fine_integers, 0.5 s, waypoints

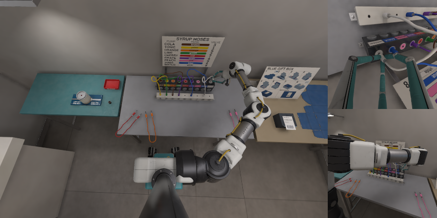R 718 -427 144, 29 40 -87, 53 69 50, 10, tips 0 -11 198, 10 7 199, -10 6 199. Base. Head 0 68. Camera 33 -11 1169, 37 1 -93, 0 -100 -1
71794,-42652,14366,9290,27433,7352,1042,0,-1052,19757,1041,747,19871,-952,645,19868,0,0,0,11,11863

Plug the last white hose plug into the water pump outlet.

71818,-42417,14462,9561,28229,5476,1406,0,-1280,19784,1248,873,19892,-1055,702,19875,15,-3,0,18,11862
